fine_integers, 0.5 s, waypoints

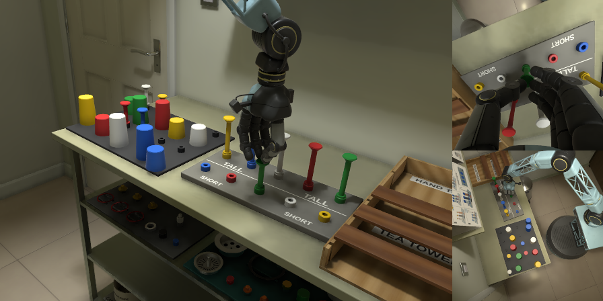R 660 -443 135, 4 3 -100, 27 96 4, 4, tips 0 -14 175, 30 14 178, 0 13 178, -30 14 178. Camera -3 -940 540, 66 61 -44, 70 -71 6
65983,-44258,13498,4303,30717,564,398,0,-1380,17523,3034,1362,17800,0,1348,17783,-3035,1357,17769

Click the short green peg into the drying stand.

65985,-42851,16498,4301,30697,720,955,0,-1801,17718,3034,1377,17796,0,1335,17786,-3034,1372,17765
